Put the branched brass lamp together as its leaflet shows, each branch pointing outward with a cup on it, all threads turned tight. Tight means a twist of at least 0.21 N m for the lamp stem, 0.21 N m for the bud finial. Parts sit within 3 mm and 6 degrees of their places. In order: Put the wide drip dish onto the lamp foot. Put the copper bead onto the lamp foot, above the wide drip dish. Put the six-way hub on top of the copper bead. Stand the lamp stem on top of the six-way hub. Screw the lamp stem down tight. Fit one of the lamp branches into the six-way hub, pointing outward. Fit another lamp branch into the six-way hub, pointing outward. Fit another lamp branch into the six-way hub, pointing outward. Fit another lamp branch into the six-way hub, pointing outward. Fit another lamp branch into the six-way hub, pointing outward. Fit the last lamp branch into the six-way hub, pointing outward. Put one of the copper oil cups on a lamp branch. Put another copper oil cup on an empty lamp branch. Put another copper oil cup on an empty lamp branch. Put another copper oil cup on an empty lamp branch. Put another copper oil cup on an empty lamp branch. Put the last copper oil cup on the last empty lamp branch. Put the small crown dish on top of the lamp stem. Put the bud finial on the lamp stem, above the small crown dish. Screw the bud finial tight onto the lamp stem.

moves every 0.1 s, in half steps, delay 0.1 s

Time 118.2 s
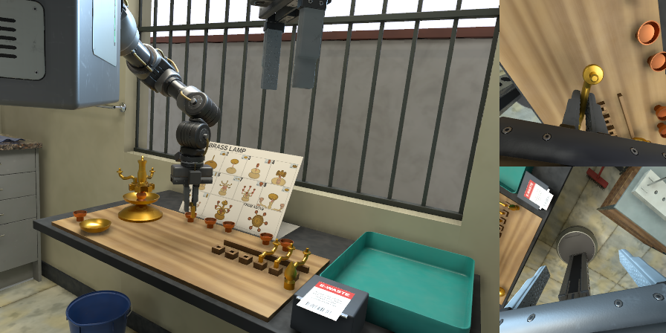C510 R511493359500600501523501403110e529411301 L461578501500600501589499545010e424481537

L369470568498410500500
L368470572500410500500
L372470575500412500500
L375470577500412500500e406398472
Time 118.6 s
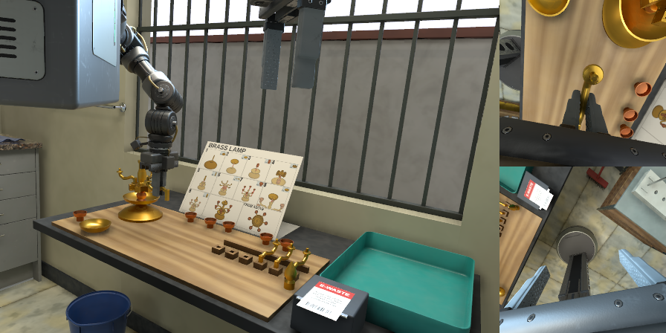C510 R511493359500600501523500403110e529411301 L434572515500600501546500589010e399462538

L380470582500410500500e418410467
L390474579500414500500
L400478579500418500500
L417486570500430500500
